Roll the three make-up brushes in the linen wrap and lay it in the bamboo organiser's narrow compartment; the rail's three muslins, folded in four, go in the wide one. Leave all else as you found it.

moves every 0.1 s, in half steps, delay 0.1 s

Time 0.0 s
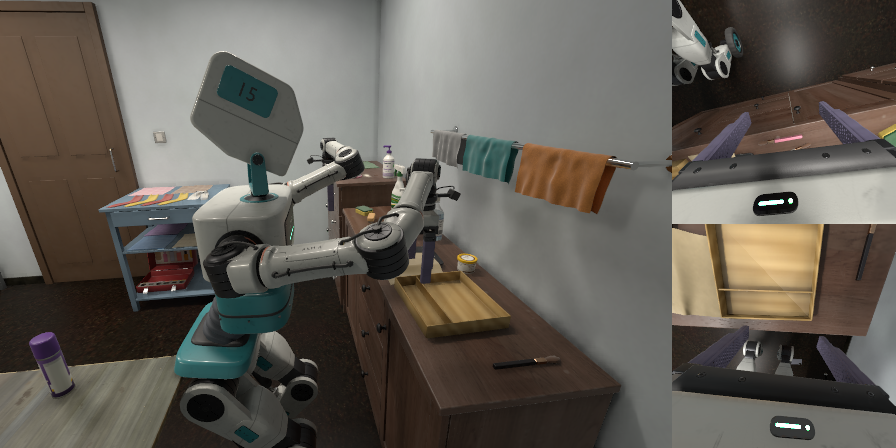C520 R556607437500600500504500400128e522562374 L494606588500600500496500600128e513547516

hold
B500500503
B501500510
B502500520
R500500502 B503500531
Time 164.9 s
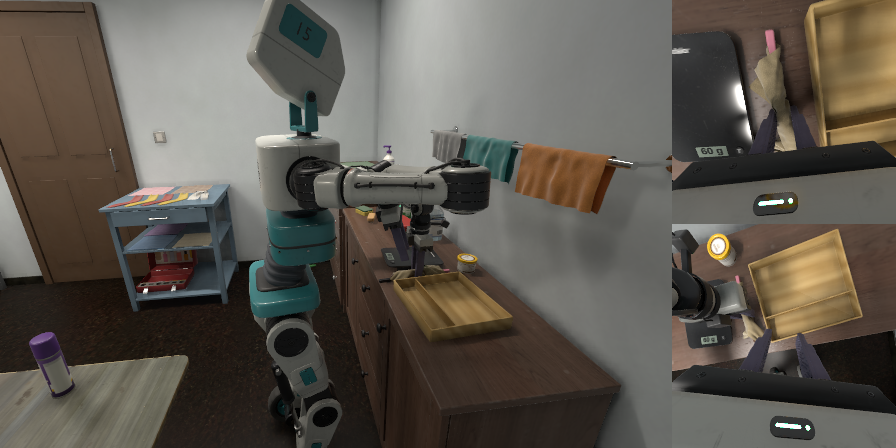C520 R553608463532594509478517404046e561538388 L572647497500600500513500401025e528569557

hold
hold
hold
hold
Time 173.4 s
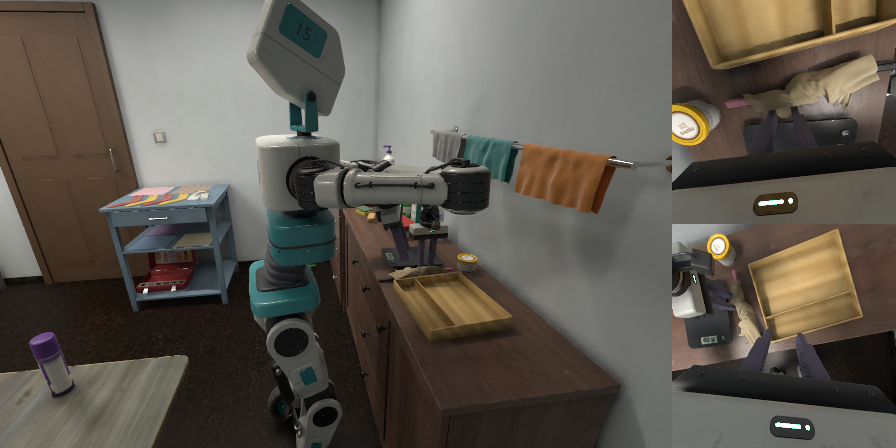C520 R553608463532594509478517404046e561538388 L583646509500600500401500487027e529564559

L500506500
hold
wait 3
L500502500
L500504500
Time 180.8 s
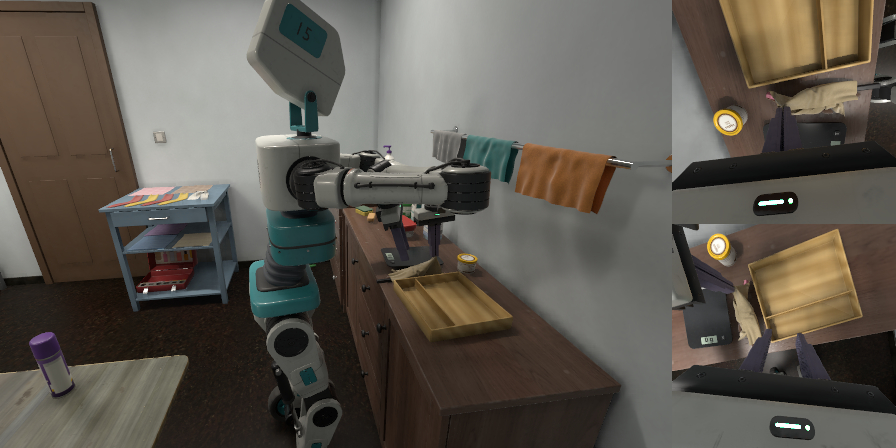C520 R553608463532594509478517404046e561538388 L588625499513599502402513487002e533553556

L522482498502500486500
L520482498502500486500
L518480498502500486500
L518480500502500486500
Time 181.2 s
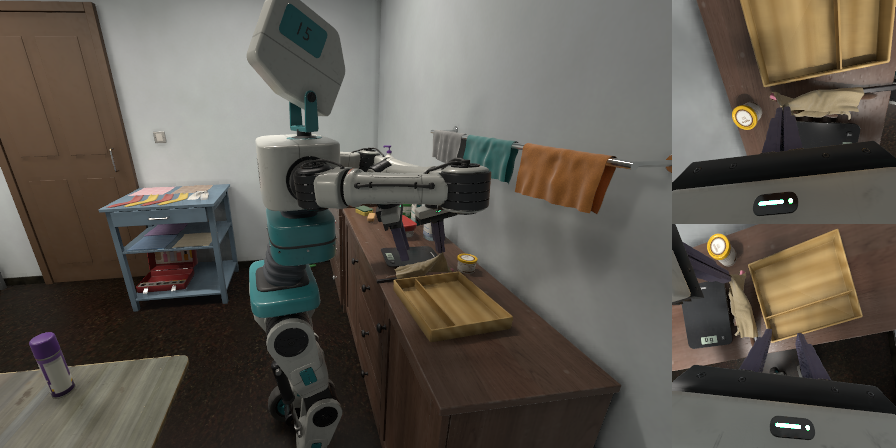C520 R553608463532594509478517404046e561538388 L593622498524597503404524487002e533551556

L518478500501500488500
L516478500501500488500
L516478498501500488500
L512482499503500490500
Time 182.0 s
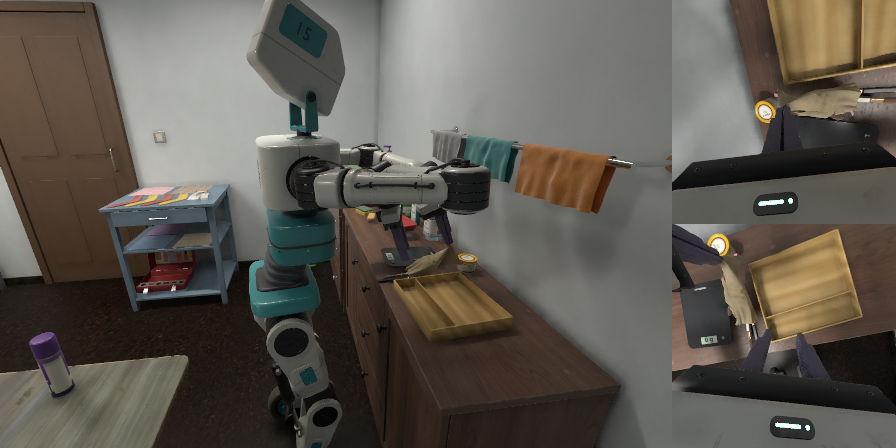C520 R553608463532594509478517404046e561538388 L599614498537593505408537488002e533547557

hold
hold
hold
hold
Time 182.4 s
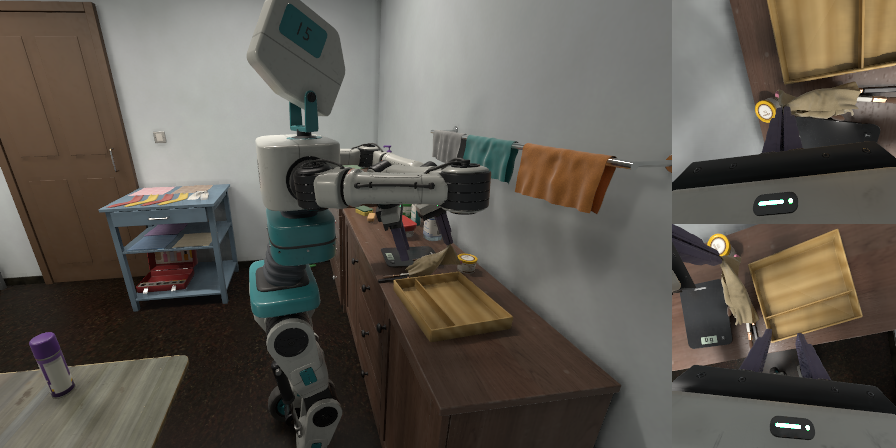C520 R553608463532594509478517404046e561538388 L599614498537593506408537487002e533547557

hold
hold
hold
hold
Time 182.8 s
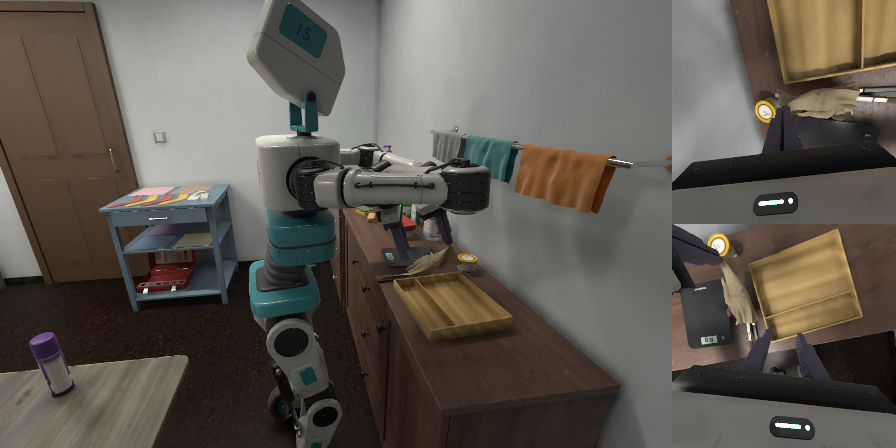C520 R553608463532594509478517404046e561538388 L599614498537593505408537487002e533547557

hold
hold
hold
hold
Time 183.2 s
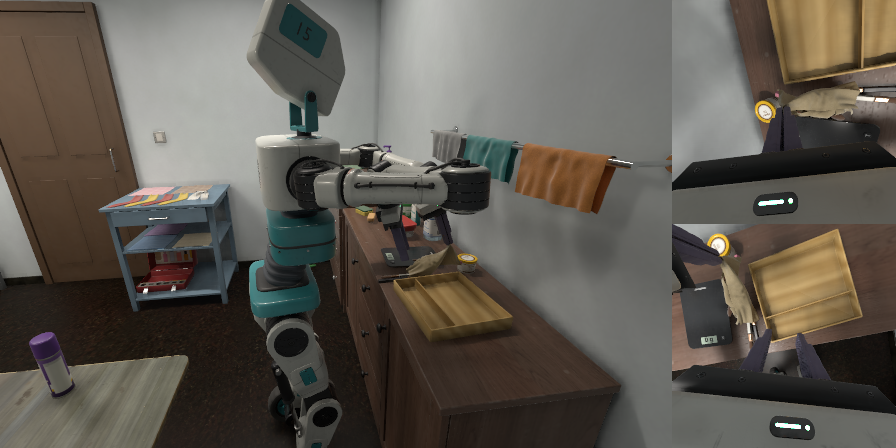C520 R553608463532594509478517404046e561538388 L599614498537593505408537487002e533547557

hold
hold
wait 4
R502506514494500495500
R505514531491502491496
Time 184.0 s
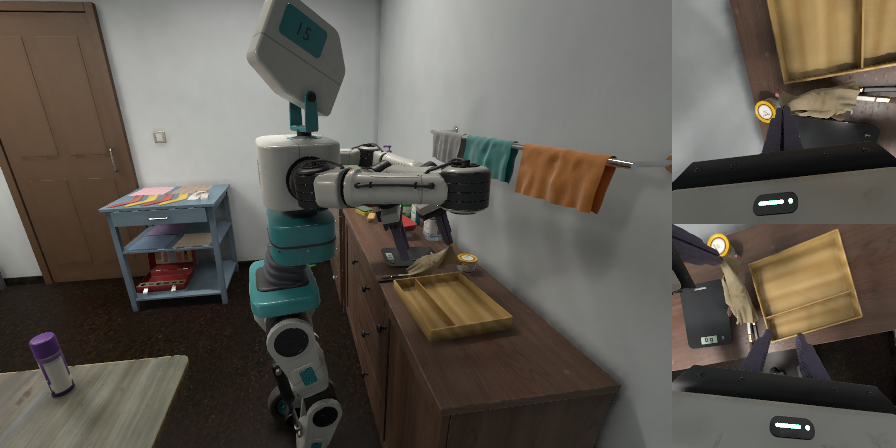C520 R553608463532594509478516404046e562538391 L599614498537593506408537487002e533547557

R507520545487502487500
R510522551484502484496
R510520553484502484500 L500498500
R510520555486502484500
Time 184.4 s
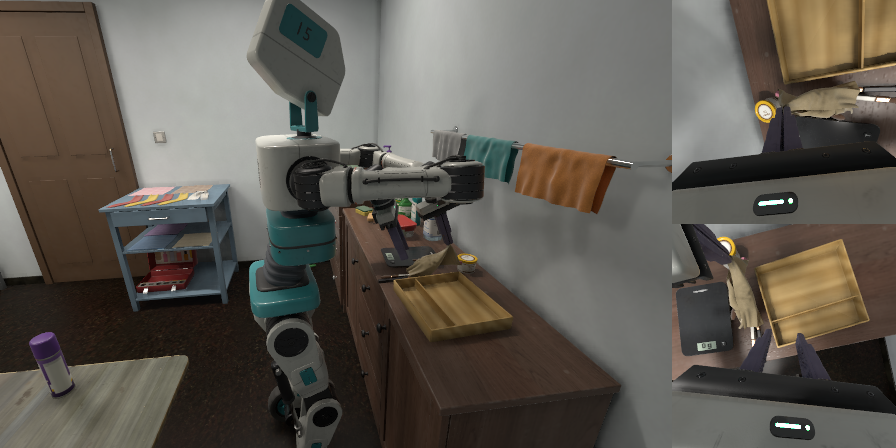C520 R555613474542591498478508403041e567539416 L599614498537593506408537487002e533547557

R510522555486502484496e491488616
R510522555486502482500e483476613
R510518557492500483496e477474598
R510516557496498485497e473484583
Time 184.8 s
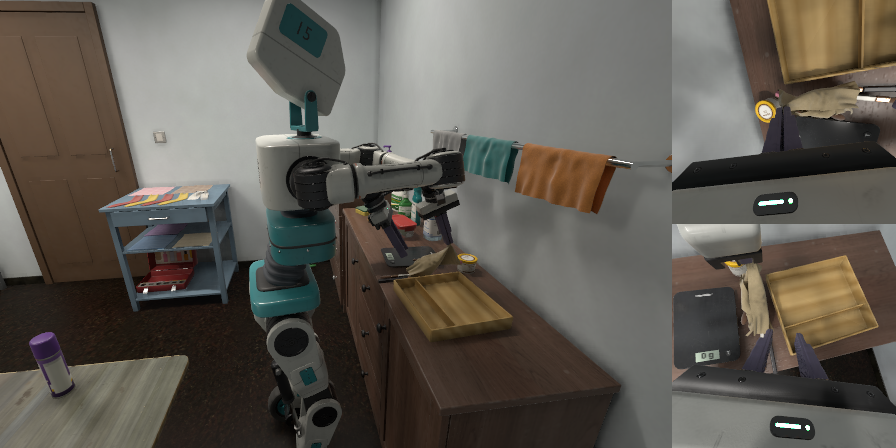C520 R557617486553584487476500403038e564536441 L599614498537593506408537487002e533547557

R510516557498498486500
R509518559498498484500
R514520558498498482500
R519524550498498482500
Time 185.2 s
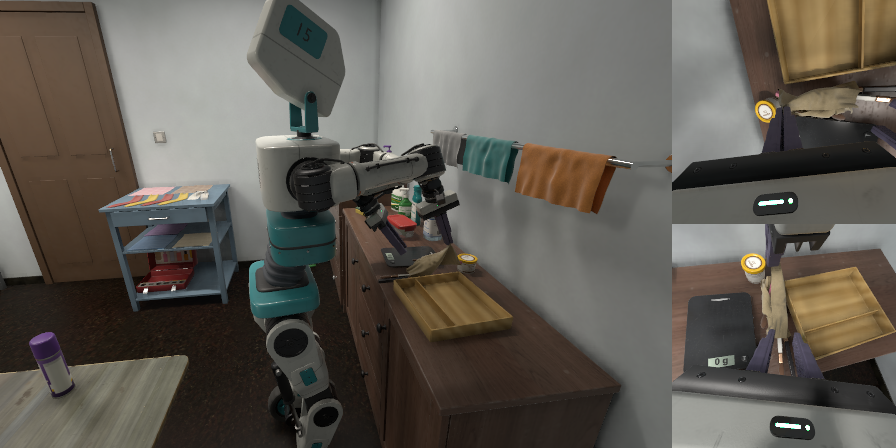C520 R560621499563576485477499403034e557539457 L599614498537593506408537487002e533547557

R530532536497498488500e485534528
R540536521e498534504 Le500502500
R535530510
R524520505
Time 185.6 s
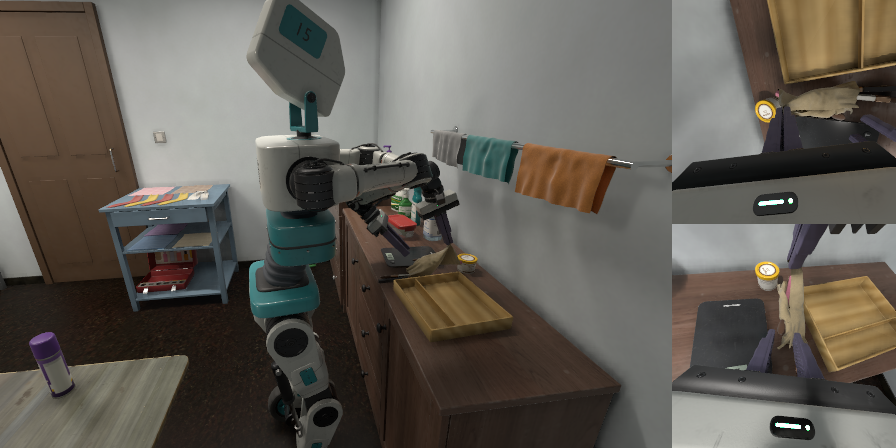C520 R567628506569571483477499403034e555545461 L599614498537593505408537487002e533548557

R512510501
hold
hold
hold
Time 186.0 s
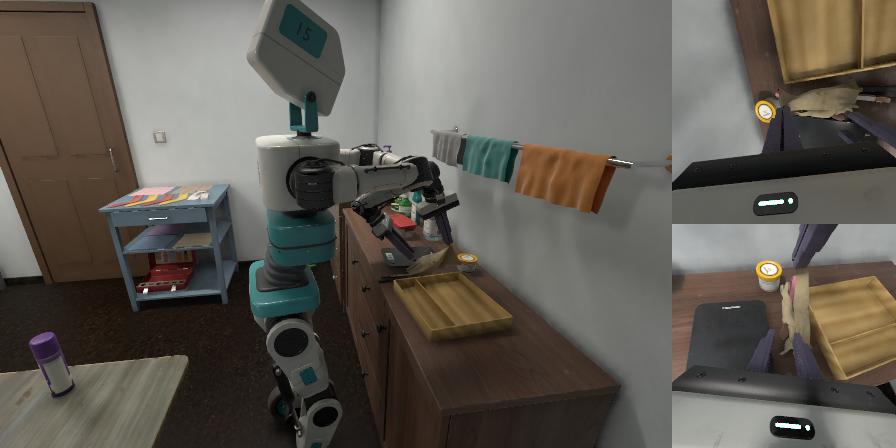C520 R569630506569571484478500402034e555545460 L599614498537593505408537487002e533548557

R500504500500500498497
R504508498500500498493
R506512499
R506512499500500500494
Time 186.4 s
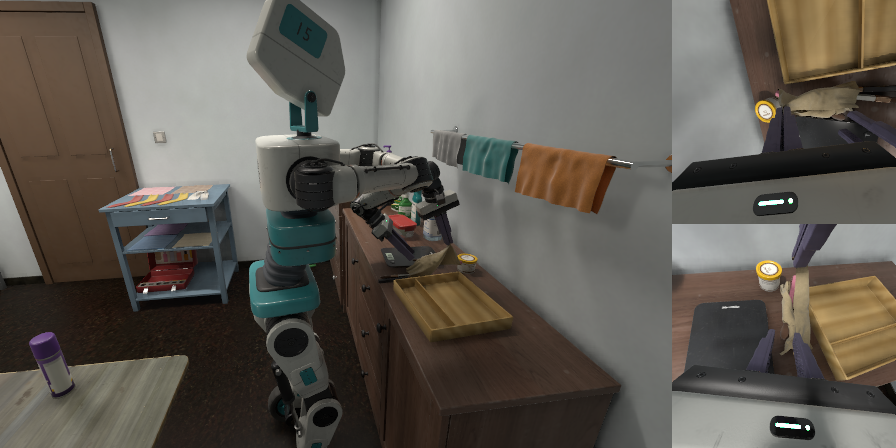C520 R570631506569570484478500402027e555546460 L599614498537593505408537487002e533548557

R508512497
R510512497
R510512497
R508510499
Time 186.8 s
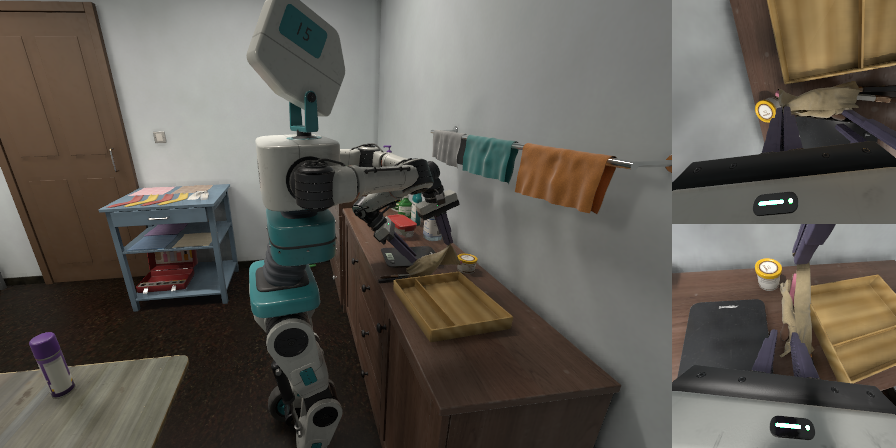C520 R572634506569570484478500402025e555548460 L599614498537593505408537487002e533548557

R506506499
R506504499
hold
hold
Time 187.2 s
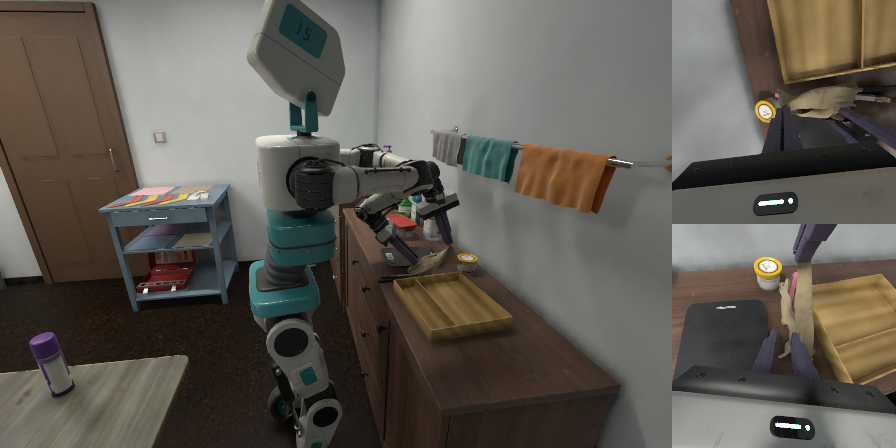C520 R573636506569570484478500402025e556548459 L599614498537593505408537487002e533548557

R500500500500500500475
hold
hold
hold
hold
